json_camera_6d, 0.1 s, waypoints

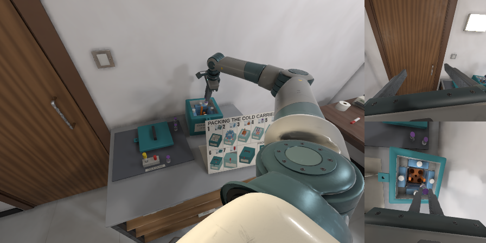R 160 -153 921, -3 55 84, -14 -83 54, 20. L -607 73 -54, -29 -44 85, 92 -39 11, 128. Base. Head -40 44. Camera 1570, 0 -72 -70
{"right": {"position": [0.160, -0.153, 0.921], "rotation": [-0.989, 0.103, -0.103, -0.142, -0.831, 0.538], "gripper": 0.020}, "left": {"position": [-0.607, 0.073, -0.054], "rotation": [-0.276, -0.810, -0.517, 0.916, -0.385, 0.115], "gripper": 0.128}, "base": [0.000, 0.000, 0.000], "head": [-0.694, 0.768]}

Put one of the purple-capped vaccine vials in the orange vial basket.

{"right": {"position": [0.161, -0.106, 0.965], "rotation": [-0.990, 0.103, -0.101, -0.141, -0.834, 0.534], "gripper": 0.017}, "left": {"position": [-0.608, 0.073, -0.054], "rotation": [-0.275, -0.811, -0.517, 0.916, -0.385, 0.115], "gripper": 0.128}, "base": [0.000, 0.000, 0.000], "head": [-0.690, 0.768]}
